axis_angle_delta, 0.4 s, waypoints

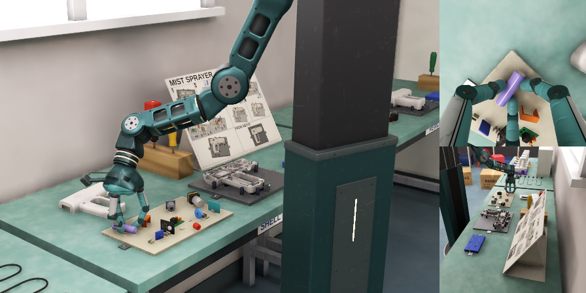R 262 357 27, 0 0 -100, 55 -84 0, 27, tips 0 -21 153, 19 11 153, -19 11 153. Base. Camera -1048 878 674, 81 -50 -30, -52 -85 0

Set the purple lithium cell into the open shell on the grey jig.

position: 0.0 0.0 0.0; gripper: 0.7; thumb: 0.0 0.7 -0.3; index: -0.9 -0.6 -0.4; middle: 0.9 -0.5 -0.3
base: 0.0 0.0 0.0
